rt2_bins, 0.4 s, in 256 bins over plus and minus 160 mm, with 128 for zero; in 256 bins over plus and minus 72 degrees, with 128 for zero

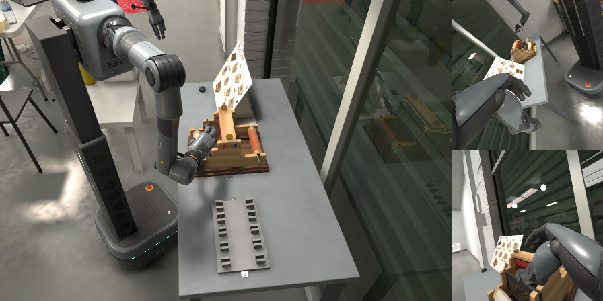R 204 -428 252, 45 78 -44, 84 -20 51, 52, tips 17 12 123, 27 81 125, 6 81 124, -13 40 67. L 517 416 247, 8 -9 -99, 16 98 -7, 52, tips 17 -12 124, 27 -81 125, 6 -81 125, -13 -40 66. Base. Camera -321 -1236 1105, 45 56 -70, 78 -63 0

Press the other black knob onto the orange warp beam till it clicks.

0 187 168 130 111 129 138 116 128 128 128 128 128 128 128 128 128 128 128 128 128 128 128 128 128 128 117 128 128 128 128 128 128 128 128 128 128 128 128 128 128 128
